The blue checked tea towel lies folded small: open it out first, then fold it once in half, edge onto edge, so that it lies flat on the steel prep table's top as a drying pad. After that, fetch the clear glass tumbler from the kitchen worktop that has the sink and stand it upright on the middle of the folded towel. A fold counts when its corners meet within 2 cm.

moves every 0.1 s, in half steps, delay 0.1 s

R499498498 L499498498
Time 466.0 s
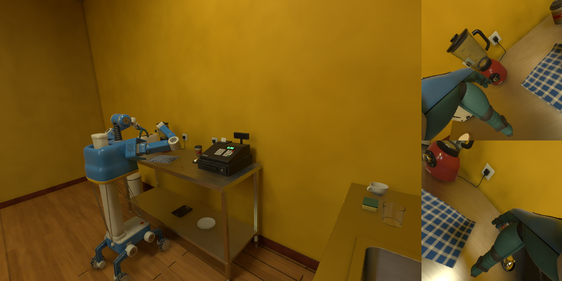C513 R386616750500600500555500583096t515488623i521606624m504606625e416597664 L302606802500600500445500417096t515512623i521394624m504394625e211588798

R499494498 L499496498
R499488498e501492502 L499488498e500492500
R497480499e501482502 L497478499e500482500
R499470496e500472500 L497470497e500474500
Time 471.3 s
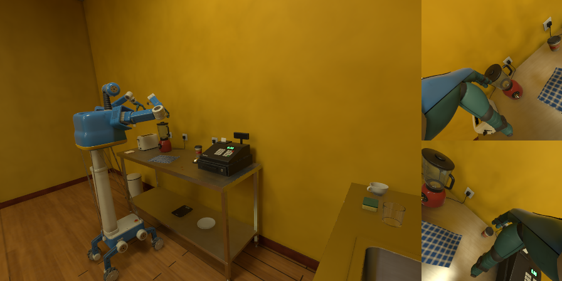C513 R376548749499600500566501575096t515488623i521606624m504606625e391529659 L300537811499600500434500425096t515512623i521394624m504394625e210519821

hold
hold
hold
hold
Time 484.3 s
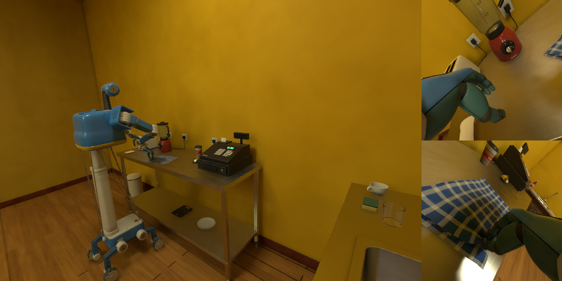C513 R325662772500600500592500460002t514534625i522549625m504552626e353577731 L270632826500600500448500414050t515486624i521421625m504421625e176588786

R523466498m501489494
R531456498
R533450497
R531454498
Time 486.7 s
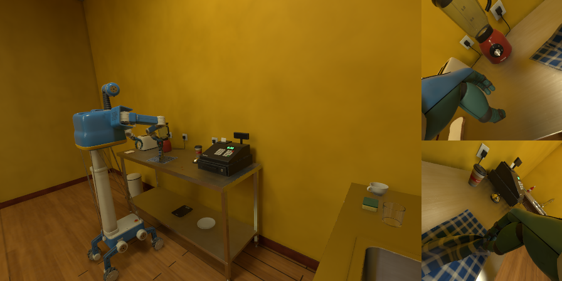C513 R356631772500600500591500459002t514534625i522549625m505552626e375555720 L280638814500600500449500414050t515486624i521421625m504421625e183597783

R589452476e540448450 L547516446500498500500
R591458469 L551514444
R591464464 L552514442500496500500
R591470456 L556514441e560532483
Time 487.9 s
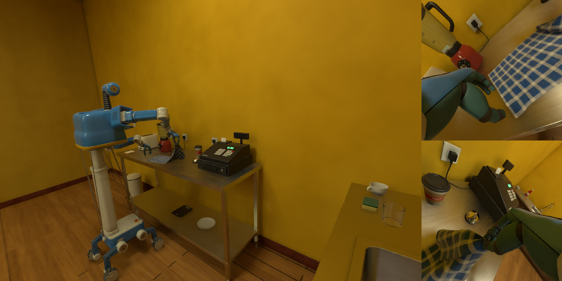C513 R406615740500600500591500459002t514534625i522549625m505552626e393533676 L315650779499600500452500412050t515486624i521421625m504421625e220617769

R512492479 L513506487
R504494492 L503500497
R497496499 L498498501
hold
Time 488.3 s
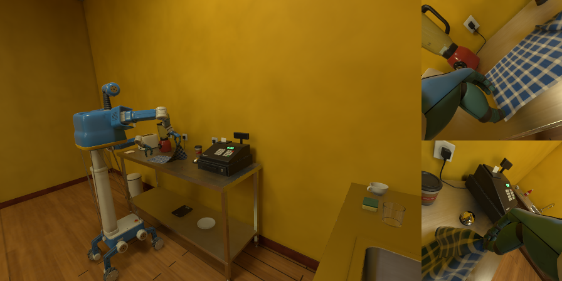C513 R410615735500600500591500459002t514534625i522549625m505552626e392531670 L318652777500600500452500412050t515486624i521421625m504421625e224618767

hold
hold
hold
R496496501
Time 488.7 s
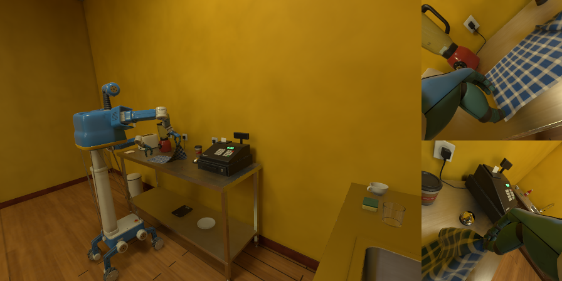C513 R409615735500600500591500459002t514534625i522549625m505552626e392531670 L318652777500600500452500412050t515486624i521421625m504421625e224618767

L496498501
hold
hold
R496496499
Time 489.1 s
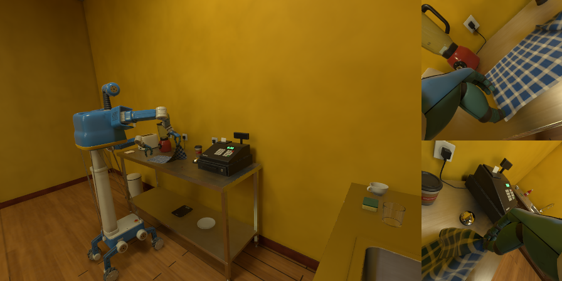C513 R409615736500600500591500459002t514534625i522549625m505552626e392531670 L318652777500600500452500412050t515486624i521421625m504421625e224618767

hold
hold
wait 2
L497502499
L497508499
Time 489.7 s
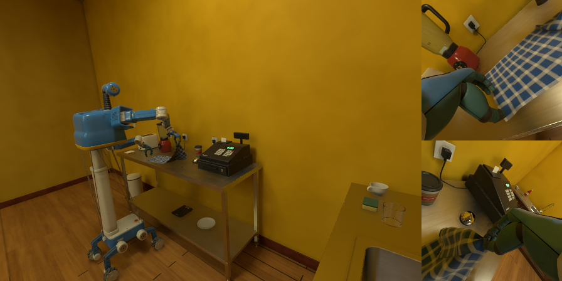C513 R409615736500600500591500459002t514534625i522549625m505552626e392531670 L318652777500600500452500412050t515486624i521421625m504421625e224618767

L497518499
L497528499502498499500
L497536497
L497536497499498498500
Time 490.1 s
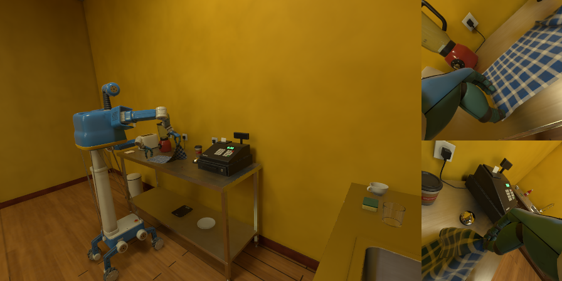C513 R409615736500600500591500459002t514534625i522549625m505552626e392531670 L318657777500600501453500412050t515486624i521421625m504421625e223618766

L499532496499498498500
L499522496
L497512499
L496506501
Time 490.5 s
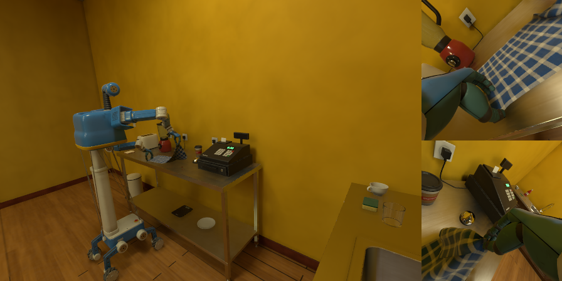C513 R409615736500600500591500459002t514534625i522549625m505552626e392531670 L318664776500600500454501411050t515486624i521421625m504421625e223619764

L496504501
R496496501
R496496501500498500500 L496502499
hold
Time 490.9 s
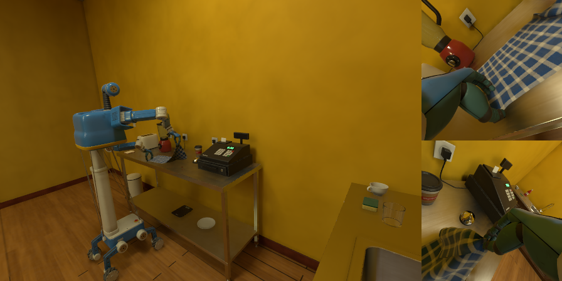C513 R409615735500600500591500459002t514534625i522549625m505552626e392531670 L318664776501600501454501411050t515486624i521421625m504421625e222619764

hold
Lm500499501
hold
Li500499500
hold
Lt500495500i500505500m500504500
Li500505500
Lt500495500i500505500m500504500
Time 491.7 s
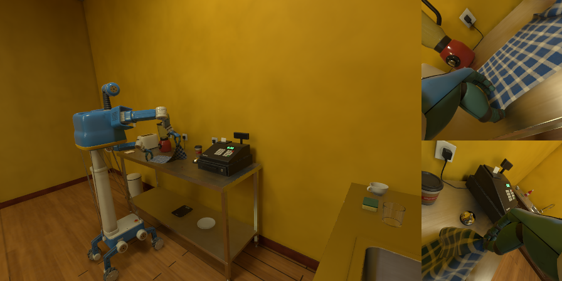C513 R409614736500600500592500460002t514534625i522549625m505552626e392531670 L318664776501600501454501411046t516484624i521423625m504422625e222619764

Lt500496500i500505500m500504501
L496500499t500496500m500504501
Lt499496500i500505500m500504501
Lt499496500i500505500m500505500
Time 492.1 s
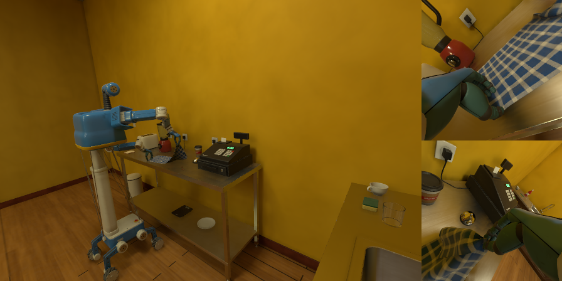C513 R409614736500600500592500460002t514534625i522549625m505552626e392531670 L318664776501600501454501411036t516479624i521428625m504427625e222619764

Lt500496500i500505500m500505500
Lt500496500i500505500m500505500
Lt500495500i500505500m500504500
Lt500495500i500505500m500504500
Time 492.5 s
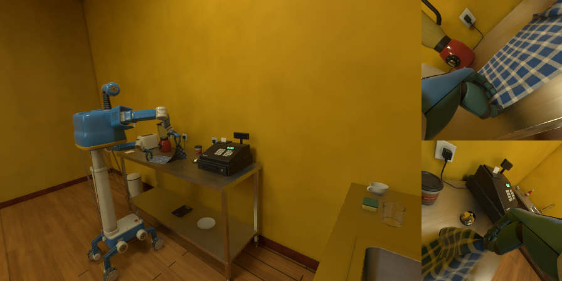C513 R409615736500600500592500460002t514534625i522549625m505552626e392531670 L318664776501600501454501411028t515475625i521433625m504433625e222619764

Lt500495500i500505500m500504501
Lt500495500i500505500m500504501
Lt500495500i500506500m500504500
Lt500494500i500506500m500505500
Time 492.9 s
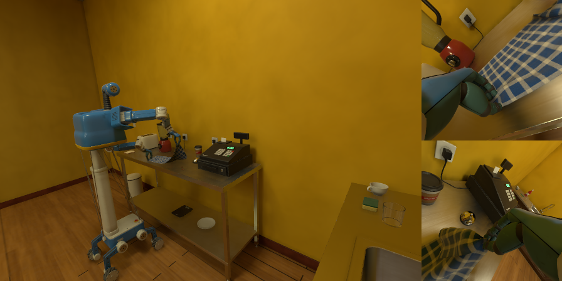C513 R409614736500600500592500460002t514534625i522549625m505552626e392531670 L318664776501600501454501411016t515470625i521439626m504438625e222619764

Lt500494500i500506500m500505500
Lt500494499i500507499m500505500
Lt500494499i500507499m500505500
Lt500494499i500506499m500505500
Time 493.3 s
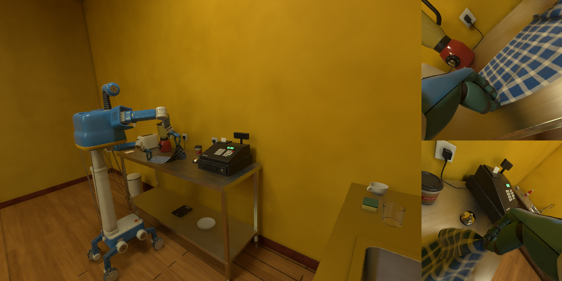C513 R409614736500600500592500460002t514534625i522549625m505552626e392531670 L318664776501600501454501411004t515464625i521446626m504444625e222619764

Li500505499m500504500
Lt500499500i500506499m500505500
Li500501500m500505500
Lm500505500
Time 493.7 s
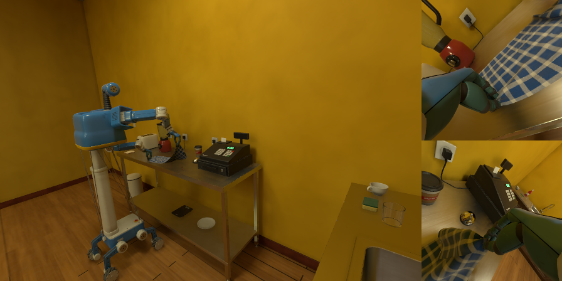C513 R409614736500600500592500460002t514534625i522549625m505552626e392531670 L318664776501600501454501411002t515465625i522449626m504448626e222619764

Lt501490497i499505498m500502499
Lt502479493i498513495m500504497
Lt503469488i498519492m500508495
Lt504467486i498521490m501509495
hold
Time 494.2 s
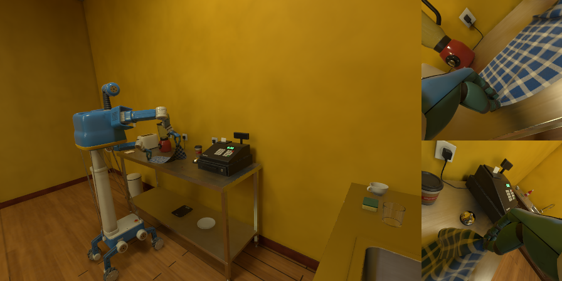C513 R409614736500600500592500460002t514534625i522549625m505552626e392531670 L318664776501600501454501411000t514464625i520449626m504449625e222619764

Lm501510495
hold
hold
hold
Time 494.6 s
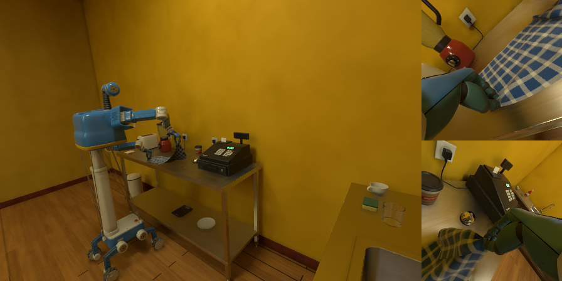C513 R409614736500600500592500460002t514534625i522549625m505552626e392531670 L318664776501600501454501411000t514464625i521449626m503449625e222619764

R499494503500504500500 L497494503
R499492503500508500500 L496484508
R502488506500514500500 L497466516500498500500i498521490
R503484508500522500500 L498448524
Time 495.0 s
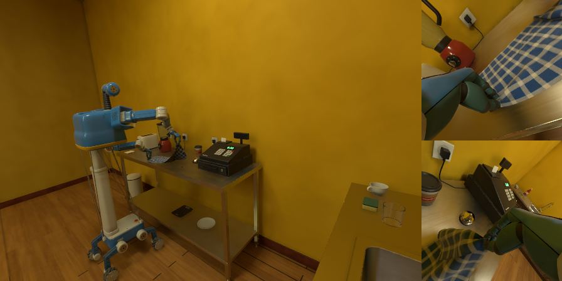C513 R409614736500600500591500458002t514534625i522549625m505552626e392531671 L318663776500600500454501411000t514464625i521449626m502449626e223619764

R503478508499528498500 L500430530
R503476509499532498500 L499420534e519492531
R506476513500536500500 L499414540e522490539
R509478514500538500500 L499416547498502501500e524486538
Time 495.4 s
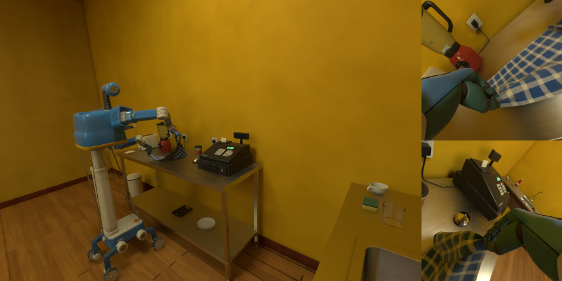C513 R410611737500600500582500443002t513534625i522549625m505552626e393532676 L319651782500600500454500411000t514464625i521450626m502449626e225617769

R510480516499536498500 L500422555498504501500e523482541
R509484520499536498500 L501424563500506500500
R510488522500536500500 L498430573501508502500
R512490523500536500500 L498434579501510502500
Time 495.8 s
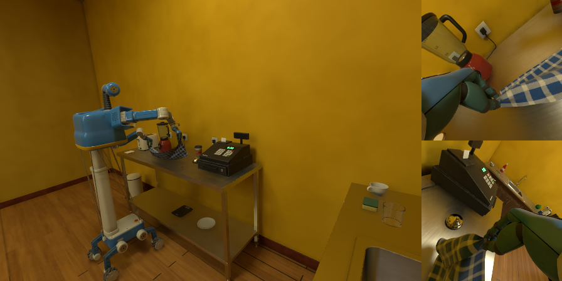C513 R413607741500600500561499420002t512534625i522549625m505553626e392533683 L319632795500600500452500412000t514464625i521450626m502449626e229614778

R513490525500536500500e491508548 L498436585500510500500e509486531
R513492525499534498500e489500553 L498438585500510500500e508466554
R513492525501534497500e485494554 L497438584502510499500e505454568
R512490523502532499500e485494554 L498438581502510499500
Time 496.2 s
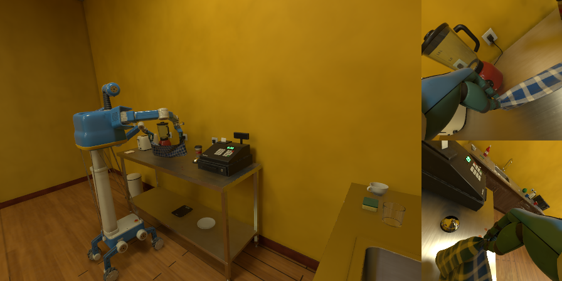C513 R417606747500600499537499407002t511534625i522548625m505553626e390535693 L320618812499600499445499416000t514464625i521450626m502449626e232608788

R509490520500528500500e484496550 L497448571499510498500
R507492514499524498500e485502543 L498458556499508498500
R505494509501516497500 L498468537
R501496504502510499500 L499478522502502499500t504467485
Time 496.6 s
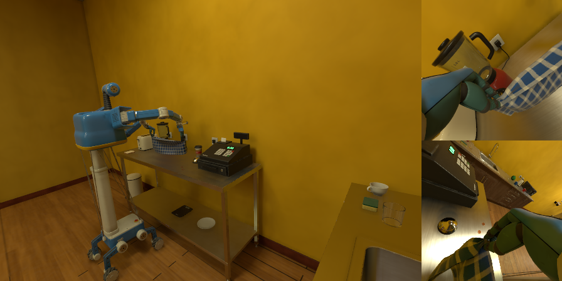C513 R420605752500600499516499401001t510534625i522548625m505553626e387534703 L320608828500600499439499420000t514464625i521450626m502449626e233600798

R500496500 L496488508
hold
L497498499
hold
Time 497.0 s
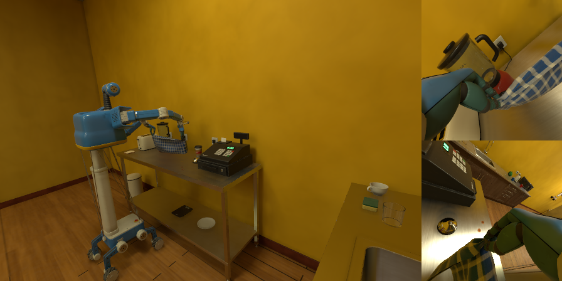C513 R420605753500600500512500401001t510534625i522548625m505553626e386534704 L320605831500600500439500421000t514464625i521450626m502449626e233598800

hold
hold
R499496496
R498496494
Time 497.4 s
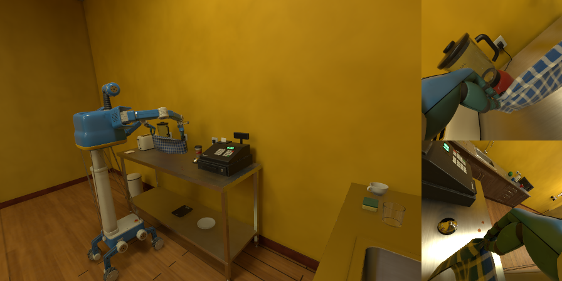C513 R420604753500600500512500401001t510534625i522548625m505553626e387534704 L320605831500600500439500421000t514464625i521450626m502449626e233599800

hold
hold
hold
hold
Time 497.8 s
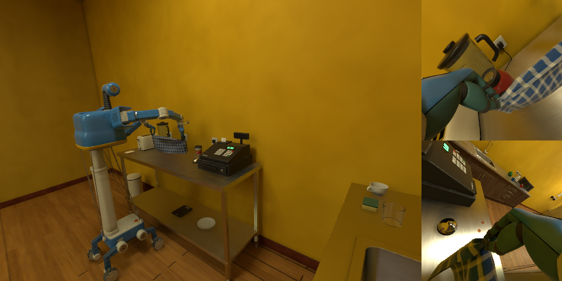C513 R420604752500600500512500401001t510534625i522548625m505553626e387534704 L320605831500600500439500421000t514464625i521450626m502449626e233599800

hold
hold
hold
hold
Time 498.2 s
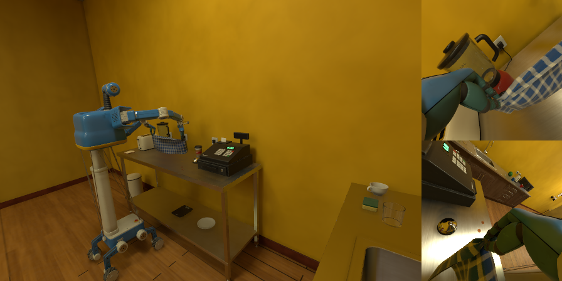C513 R420604752500600500512500401001t510534625i522548625m505553626e387534704 L320605831500600500439500421000t514464625i521450626m502449626e233599800

hold
hold
hold
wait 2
R501500496500502500500 L501488496
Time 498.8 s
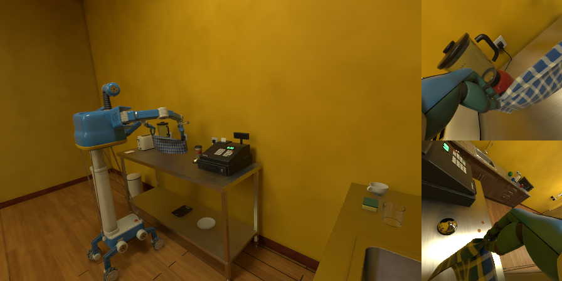C513 R420604752500600500512500401001t510534625i522548625m505553626e387534704 L320605831500600500439500421000t514464625i521450626m502449626e233599800

R502504495 L504478492
R504508492500504500500 L509464489500502500500
R506514487500506500500 L514450485
R507520483500508500500 L519434481
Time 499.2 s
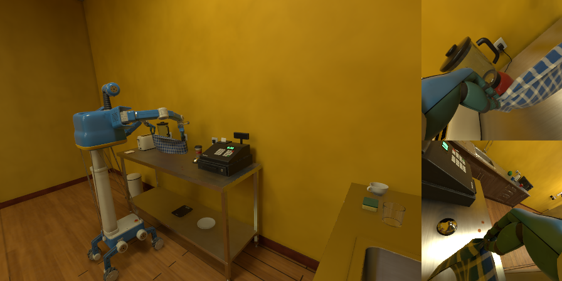C513 R421606752500600500510500401001t510534625i522548625m505553626e387535704 L321601830500600500438500421000t514464625i521450626m502449626e236597801

R506526481500510500500 L524424477
R504532480500508500500 L524428477
R498538477500504500500 L520440478
R490540478 L515458482
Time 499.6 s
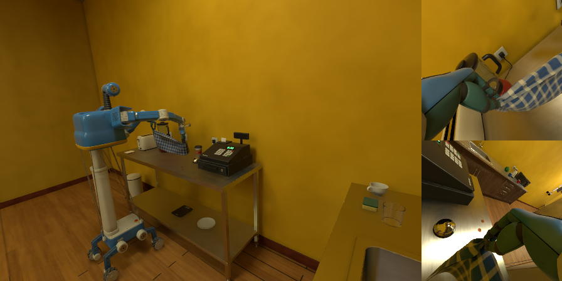C513 R423612748500600500504500400001t510534625i522548625m505553626e387539703 L326587826500600500438500421000t514464625i521450626m502449626e246591805

R484538478 L508474487498502501500
R481534481500498500500 L504488492
R482528485500496500500 L501498497500500500500
R485520488
